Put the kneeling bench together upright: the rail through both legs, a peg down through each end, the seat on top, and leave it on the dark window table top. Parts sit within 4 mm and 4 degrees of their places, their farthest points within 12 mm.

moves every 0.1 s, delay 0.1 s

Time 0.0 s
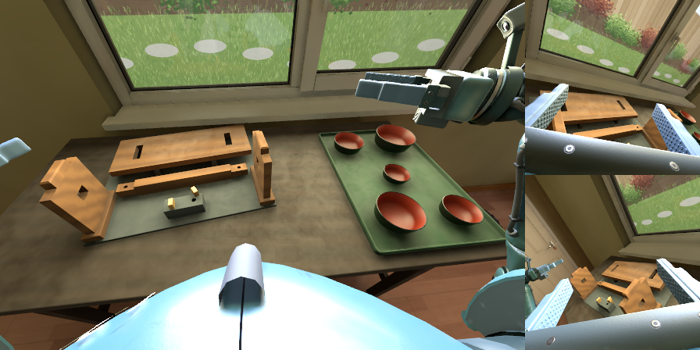C548 R538533329412507547547523585110e607591266 L401547309532507595593480470110e408609230

hold
B500502502
B499508507
B497516514
B495523520
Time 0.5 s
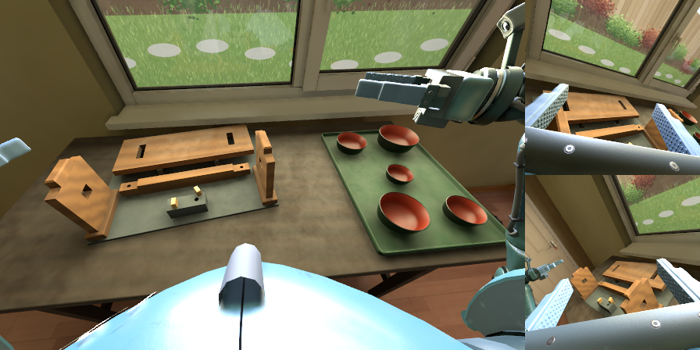C548 R538533329412507547547523585110e606591266 L401547309532507595593480470110e408609230

B495528525
B494531528
B494532529
B494532528
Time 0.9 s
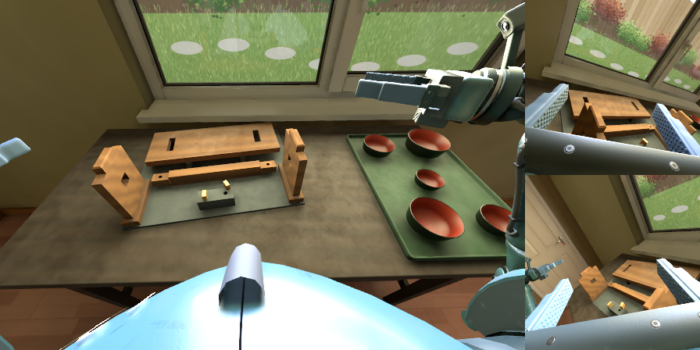C548 R538533329412507547547523585110e607591266 L401547309532507595593479470110e408609230

B495529526
B496524522
B497516515
B498509508
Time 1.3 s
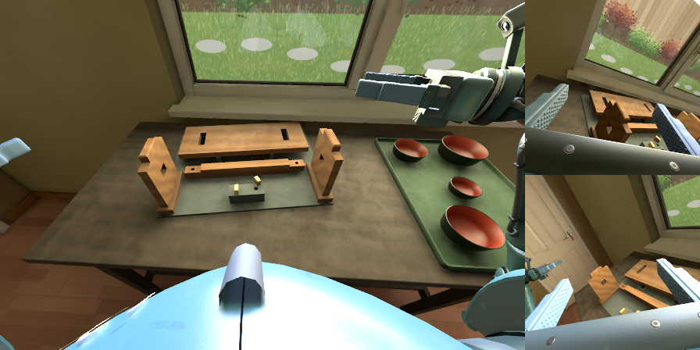C548 R538533329412507547547523585110e608591265 L401547309532507595593479470110e409609231

hold
hold
hold
hold
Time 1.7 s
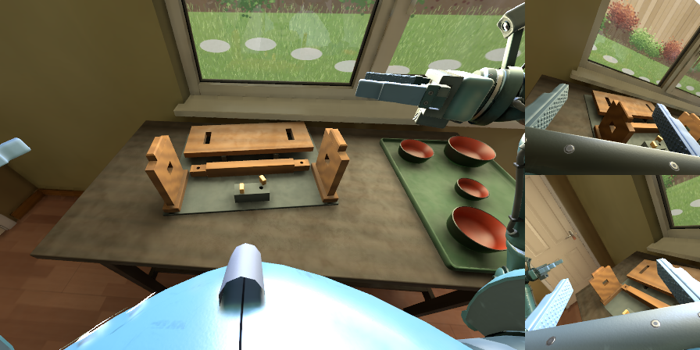C548 R538533329412507547547523585110e607591266 L401547309532507595593480470110e408609230

hold
R495505503500499497500 L500501504
R490510507499497493500 L499502510
R481519513499495489500 L499504520
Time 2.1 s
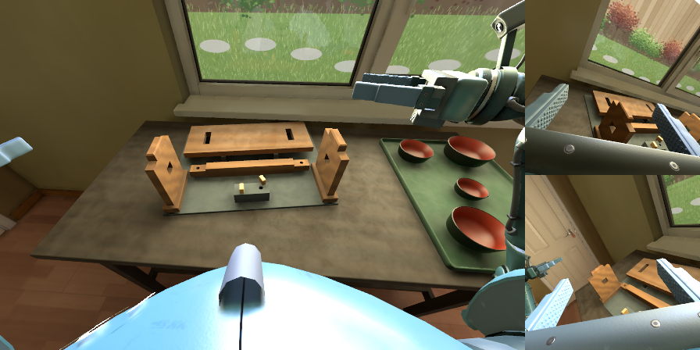C548 R536535330412510546547522586110e607590266 L401547310532507595593479470110e408609230

R473528518499493485500 L499506528
R466534521499492482500 L500508533499500500500
R465537523499492482500 L502509535498499501500
R464539524499492482500e478492535 L506510535495498502500
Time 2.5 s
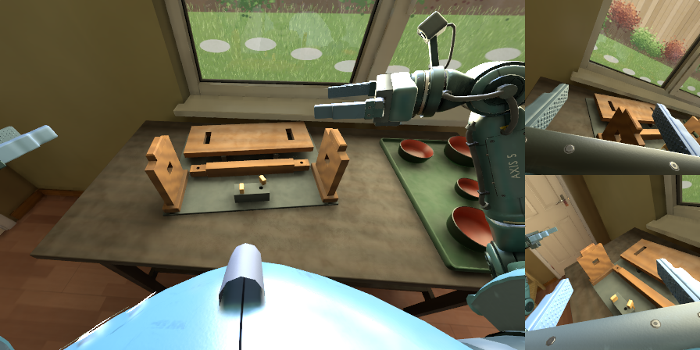C548 R522549339412534535541512591110e605583279 L401550324532508595593480471110e406608236

R465539523498492482500e473493535 L510512534491497503500
R465539523498492482500 L514514531487497504500
R465539523499492482460 L520516527485496505460e488489521
R466539523499492482460 L525517519485496505460
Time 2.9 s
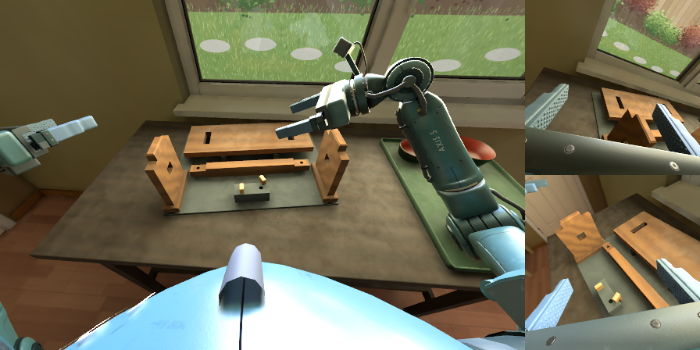C548 R508565348421556523532505595109e593580293 L407556337526525593596480478106e401604244

R467540523499492481460 L531516512485496505460
R468540522499492481460 L533515505485496505460
R470538521499492482465 L534513499485496505460
R476533516499492482500 L535512493485496504500
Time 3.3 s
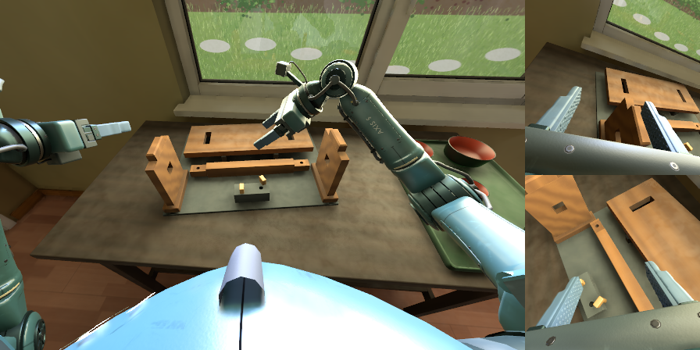C548 R496580357434574514522500598078e582576302 L418562341519544588598483487074e399601251

R482528511499492482500 L534511490486496504500e496486525
R487523506499492482500 L531510488486497505500e488479525
R491521502499492482500 L527509487485497505500e484472526
R494519501499492482500 L518507489485496504500e487470527
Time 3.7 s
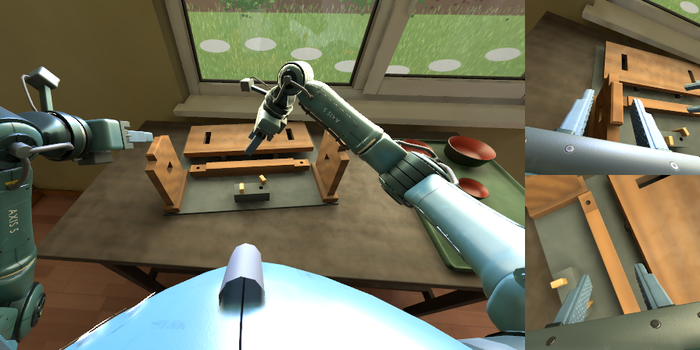C548 R489593361458590505508498600056e565567311 L433567336510565575599489497048e394591264

R494517501499492482500 L511505492485496504500e492472526
R494517501499492482500 L504504495485497504500e494473524
R494517500499493483500 L500503496485497504500e493472520
R495514501499494487500 L499502497487497504500e489468515
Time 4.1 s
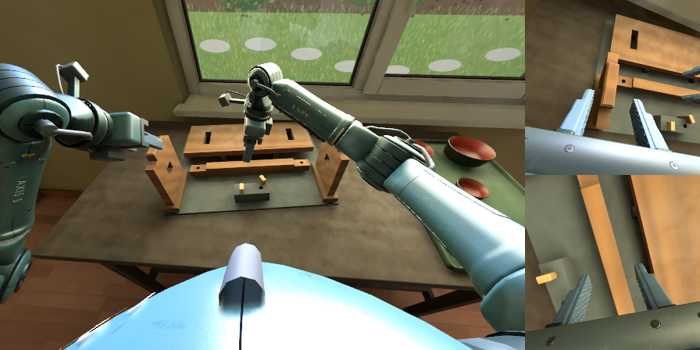C548 R486600361482598500496499600056e552561313 L436569333501580560600496504048e391579274

R495510501499496492500 L499501498489497504500e487467511
R497506500 L499501498493498502500e491476506
R499503500500500499500 L500500499497500501500
L500500500499501500500e497495500
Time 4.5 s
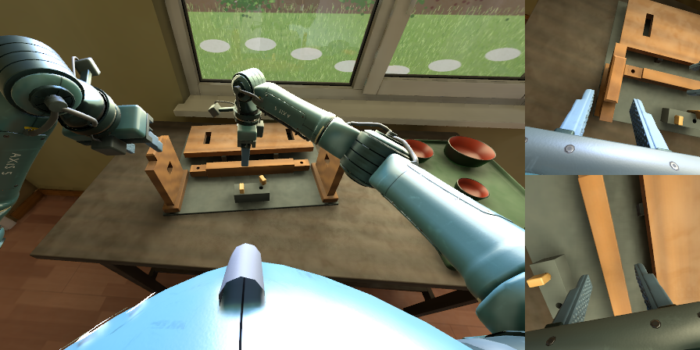C548 R485603361489599498492501600056e547559314 L435569332496586551600500508048e387569277

Le498497499
L500500500
hold
hold
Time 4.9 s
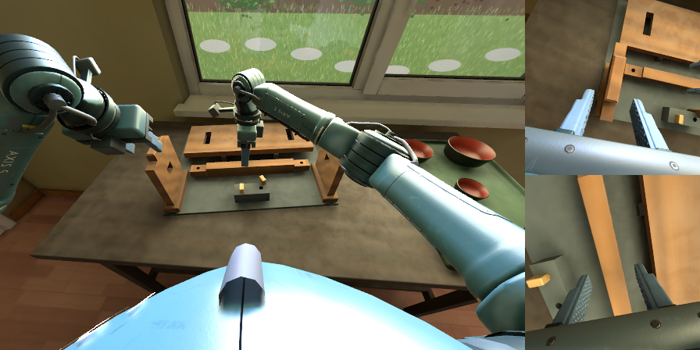C548 R485603361489599498492501600056e547559313 L436569332496586550600500507048e386569276

hold
R499503500 L500504502
R499507500 L500508505e495497496
R499514499 L499516510e490492493
R499520499 L498522513500499500500e488491491
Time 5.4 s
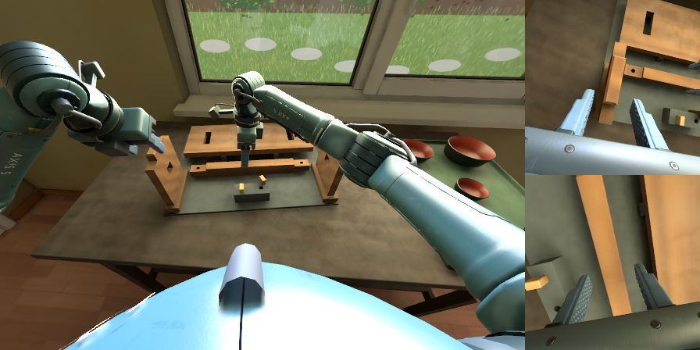C548 R485606361489599498492501600056e547561313 L435573335496586550600500507048e384567275

R499524499 L498526515e493498492
R499522500 L499525514
R499518500501500499500 L499520511
R499511500 L499513507
